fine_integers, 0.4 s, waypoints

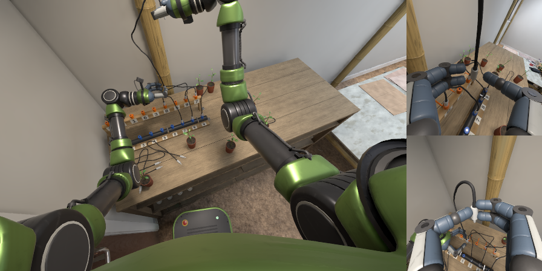R 733 46 1478, 72 60 -34, 66 -75 6, 5, tips 0 -11 128, 12 11 130, -12 11 131. L 720 103 1164, 63 -74 -23, -72 -67 19, 27, tips 0 23 129, 12 -22 130, -12 -21 131. Base. Camera 104 -8 1707, 50 -7 -86, -13 -99 0
73337,4632,147840,-21518,-8534,-15413,466,0,-1088,12775,1151,1077,13018,-1152,1099,13139,72045,10258,116377,19548,-6761,14118,2739,0,2298,12918,1152,-2161,13044,-1151,-2141,13059,0,0,0

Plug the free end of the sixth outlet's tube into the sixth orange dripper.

73160,4644,147924,-21505,-8541,-15419,0,0,-484,12472,1152,591,12718,-1151,402,12749,72730,9360,116633,19539,-6690,14155,2779,0,2365,12937,1151,-2249,13076,-1151,-2201,13091,-5,13,3
